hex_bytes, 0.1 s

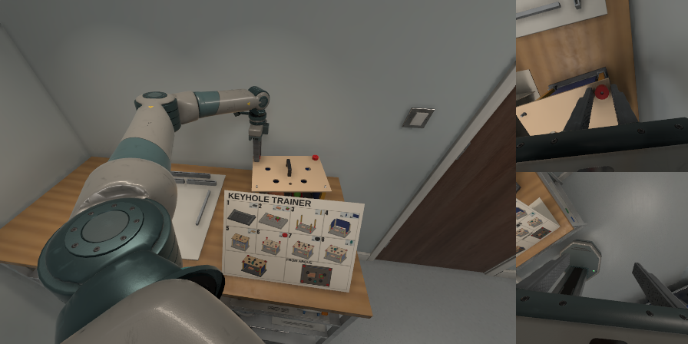R 462 220 21, 0 100 0, 68 0 -74, 128. L -3 536 720, 0 100 0, 17 0 99, 36. Base. Head 47 41. Camera 722, 0 66 75, 100 0 0

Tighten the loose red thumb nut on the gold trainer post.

800800800800800800000800800800800800800FF8800800800800800
